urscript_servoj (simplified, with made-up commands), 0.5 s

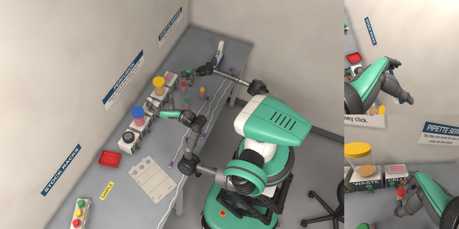R joints 42 53 -18 98 47 -70 58, 622 -337 116, 23 39 -89, 87 -50 0, 31, tips 16 15 107, 16 79 108, 6 44 74, -10 40 66, -21 39 59. L joints 74 0 -11 122 -1 -98 119, 535 117 558, 76 -62 18, -64 -71 28, 96, tips 15 12 123, 21 -106 124, 4 -106 125, -13 -107 122, -28 -104 102. Torso joints 215. Base. Camera 97 776 1594, 27 -48 -83, -89 -46 -3
right: servoj([0.7403, 0.9236, -0.3201, 1.7103, 0.8258, -1.2148, 1.0113])
right: rq_move(172)
right: set_thumb([0.016, 0.015, 0.107])
right: set_index([0.016, 0.079, 0.108])
right: set_middle([0.006, 0.044, 0.074])
right: set_ring([-0.010, 0.040, 0.066])
right: set_little([-0.021, 0.039, 0.059])
left: servoj([1.2969, -0.0052, -0.1923, 2.1301, -0.0148, -1.7168, 2.0744])
left: rq_move(0)
left: set_thumb([0.015, 0.012, 0.123])
left: set_index([0.021, -0.106, 0.124])
left: set_middle([0.004, -0.106, 0.125])
left: set_ring([-0.013, -0.107, 0.122])
left: set_little([-0.028, -0.104, 0.102])
set_torso([0.215])
set_base([0.000, 0.000, 0.0000])

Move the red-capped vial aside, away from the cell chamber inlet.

right: servoj([0.7501, 0.9038, -0.3331, 1.6673, 0.8165, -1.1916, 0.9900])
right: set_thumb([0.016, 0.016, 0.107])
set_base([0.000, 0.000, -0.0001])
